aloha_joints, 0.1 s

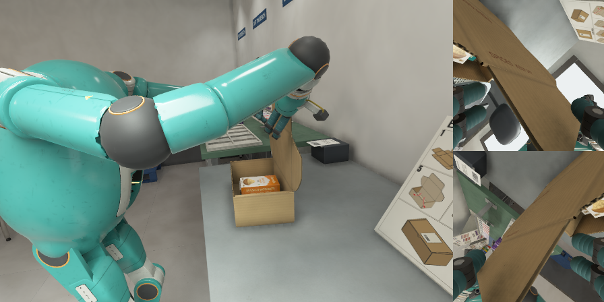R joints 76 51 -41 74 -61 74 -12, 571 -84 1071, 2 82 -58, -70 -40 -59, 77, tips 0 -48 146, 12 47 147, -12 47 147. L joints 72 44 -28 72 -71 83 -10, 568 85 1073, -1 -82 -57, 70 -41 59, 77, tips 0 48 145, 12 -47 146, -12 -47 147. Torso joints 472. Base. Camera 425 -733 1197, -2 96 -29, 100 -1 -9
[1.252, 0.775, -0.481, 1.265, -1.243, 1.447, -0.171, 0.61, 0.000, 0.048, 0.145, 0.012, -0.047, 0.146, -0.012, -0.047, 0.147, 1.332, 0.892, -0.723, 1.290, -1.067, 1.286, -0.211, 0.61, 0.000, -0.048, 0.146, 0.012, 0.047, 0.147, -0.012, 0.047, 0.147, 0.472, 0.000, 0.000, 0.000]

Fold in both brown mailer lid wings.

[1.247, 0.770, -0.475, 1.267, -1.251, 1.448, -0.261, 0.61, 0.000, 0.048, 0.145, 0.012, -0.047, 0.146, -0.012, -0.047, 0.147, 1.323, 0.887, -0.712, 1.290, -1.077, 1.290, -0.301, 0.62, 0.000, -0.048, 0.145, 0.012, 0.047, 0.147, -0.012, 0.047, 0.147, 0.472, 0.000, 0.000, 0.000]
